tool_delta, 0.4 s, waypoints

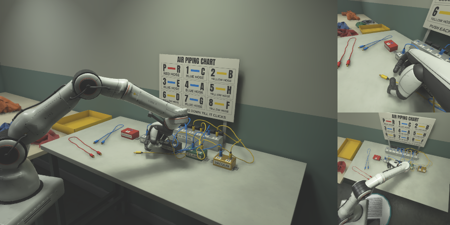R -112 564 1176, -49 87 -5, -12 0 99, 9, tips 24 45 155, 25 89 157, 9 62 105, -14 57 94, -31 55 84. Base. Camera 596, 0 30 95, 100 -1 0

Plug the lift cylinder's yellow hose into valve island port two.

R512501549495500509500t501500500i500500500m500500500r500500500l501500500 B500500500
